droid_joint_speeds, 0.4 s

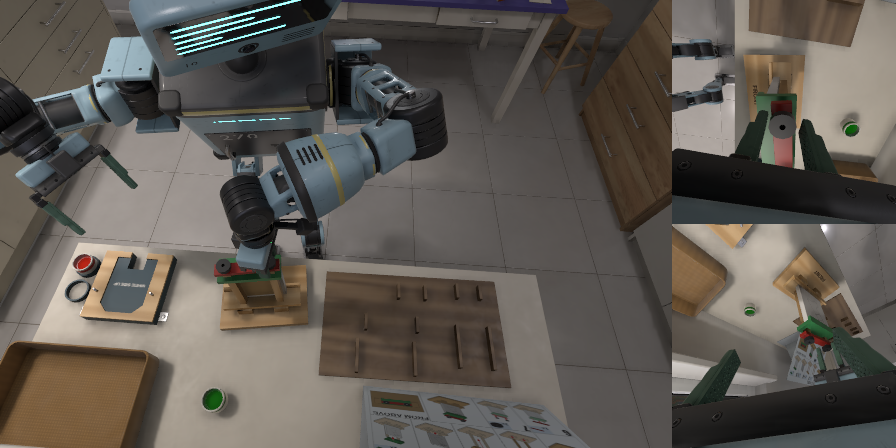R joints 115 71 -44 127 -68 90 -171, 397 -255 387, 34 44 -83, -80 60 -1, 110. L joints 146 14 -106 92 -63 82 148, 483 26 275, 0 1 -100, 97 -23 0, 38. Torso joints 393. Base. Camera 814 127 973, -51 5 -86, 8 100 1

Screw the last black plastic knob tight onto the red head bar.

[0.00, 0.00, 0.00, 0.00, 0.00, 0.00, 0.00, 0.00, 0.03, -0.01, -0.03, 0.00, 0.03, -0.03, 0.34, 0.66, 0.000, 0.000, 0.000, 0.000]
